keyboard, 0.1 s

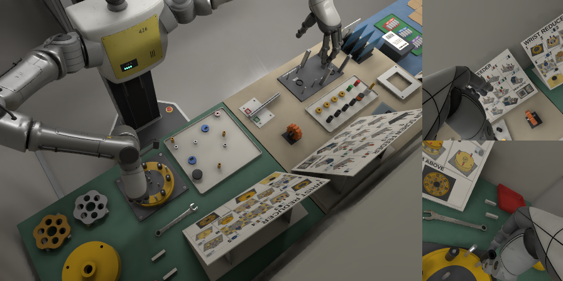R -181 935 275, 0 100 0, 20 0 -98, 5, tips 16 35 134, 17 63 135, 7 48 68, -12 47 60. L 333 620 655, 0 100 0, -60 0 80, 104, tips 9 10 133, 25 -112 135, 7 -113 135, -11 -113 131. Base. Camera 1025, 4 88 46, 100 -4 0

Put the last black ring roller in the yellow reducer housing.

R> x5
